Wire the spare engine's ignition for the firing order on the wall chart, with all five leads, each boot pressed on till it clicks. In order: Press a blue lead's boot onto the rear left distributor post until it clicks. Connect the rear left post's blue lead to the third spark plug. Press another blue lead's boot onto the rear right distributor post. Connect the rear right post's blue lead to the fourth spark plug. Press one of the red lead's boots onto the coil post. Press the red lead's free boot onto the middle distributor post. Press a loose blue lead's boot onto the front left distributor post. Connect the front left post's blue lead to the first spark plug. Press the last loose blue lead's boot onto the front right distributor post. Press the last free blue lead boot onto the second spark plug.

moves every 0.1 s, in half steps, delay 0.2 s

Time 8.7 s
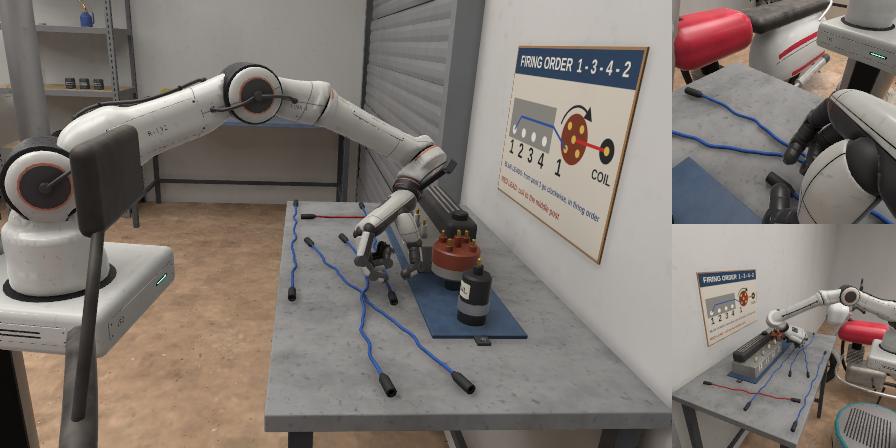C519 R534608475520585451407500463014t524541655i524592656m509562605r486557594l469555585e462520482

R497512497
hold
hold
R499498498
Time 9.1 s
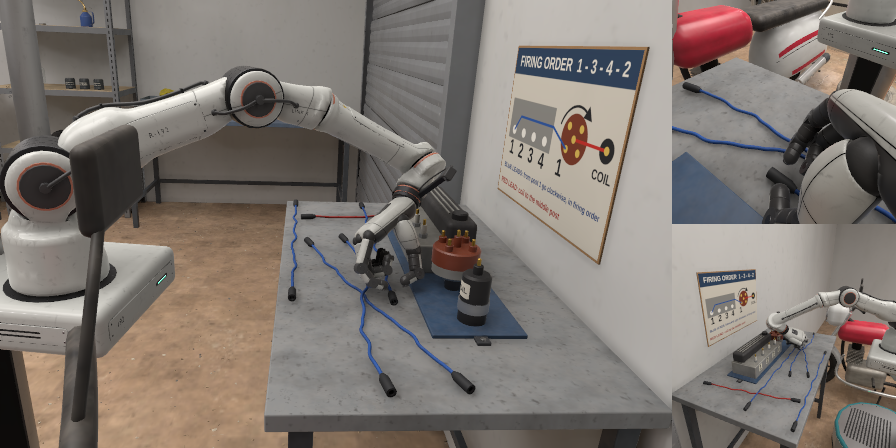C519 R534612474519585451407499463014t524541655i524592656m509562605r486557594l469555585e463522482

hold
hold
R495498498501498497500
R491500495
R490502496
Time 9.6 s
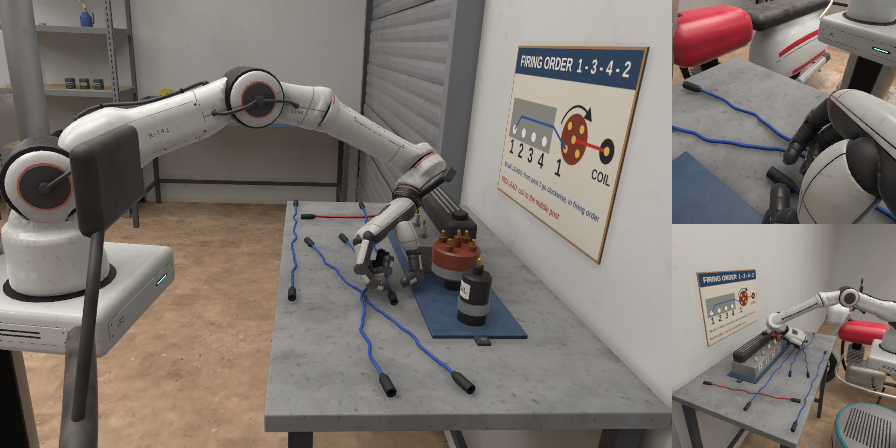C519 R534612474520585451407500463014t524541655i524592656m509562605r486557594l469555585e463522482

R491502495
R491502495
R491502495
R494504496
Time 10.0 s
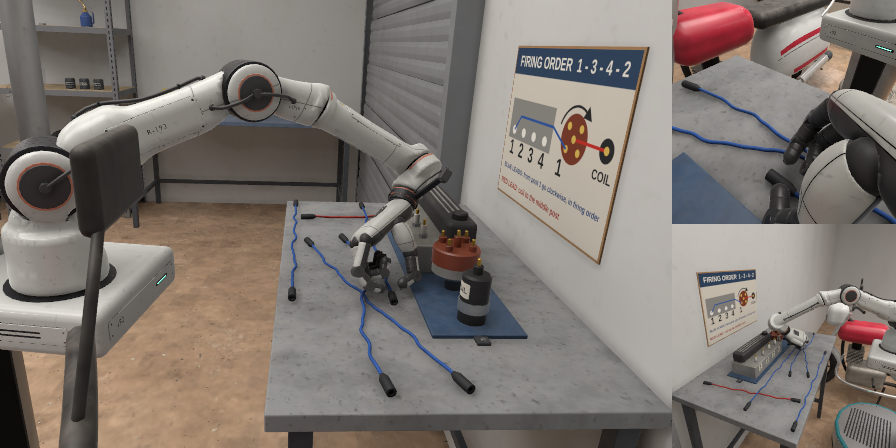C519 R532613473521585451408501462014t524541655i524592656m509562605r486557594l469555585e462519482

R497506499
R497510499
R497510499
R497508499500498500500
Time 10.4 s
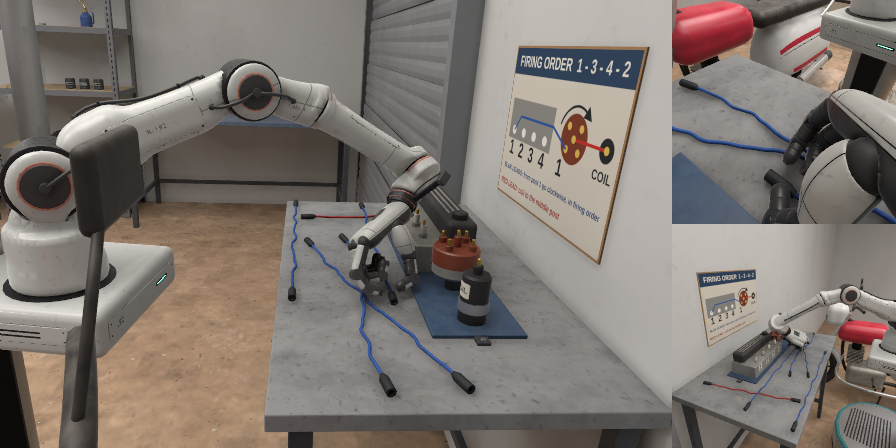C519 R532614473521585451407501462014t524541655i524592656m509562605r486557594l469555585e462519482

R497506499
R494506496
R491506495
R494506496
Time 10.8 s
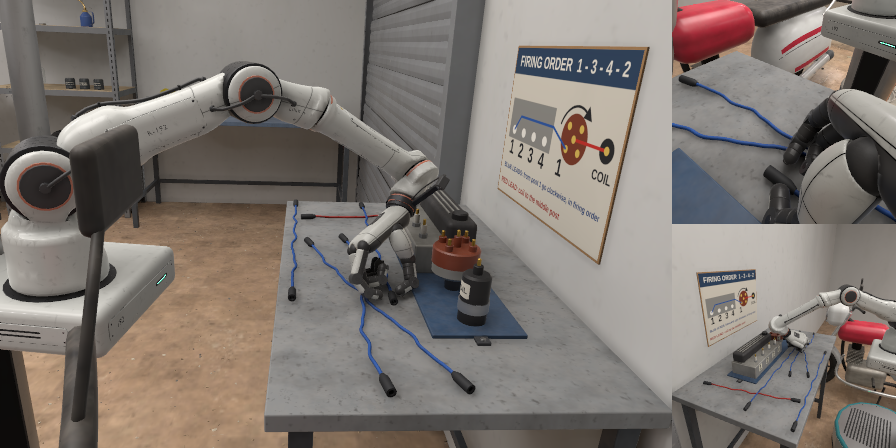C519 R532616473521585451408501461014t524541655i524592656m509562605r486557594l469555585e462520482

R497506497
R497510499
R497498499
Ri500501500
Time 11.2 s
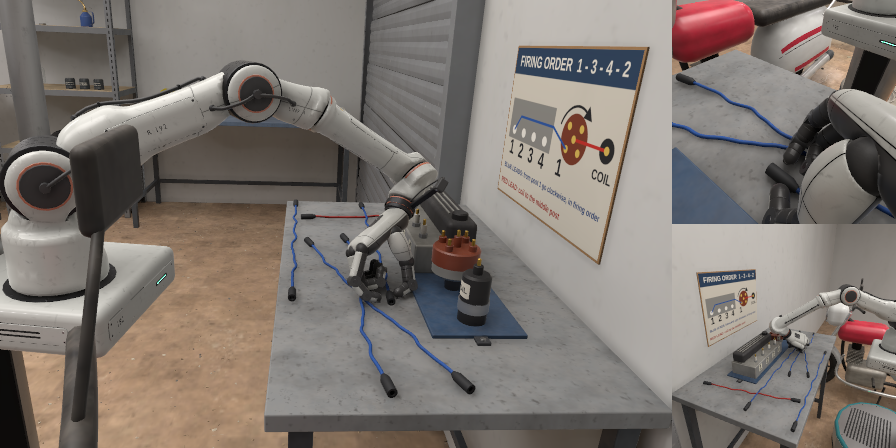C519 R531617473521585452408500461014t524541655i524591656m509562605r486557594l469555585e462519482

hold
hold
hold
hold
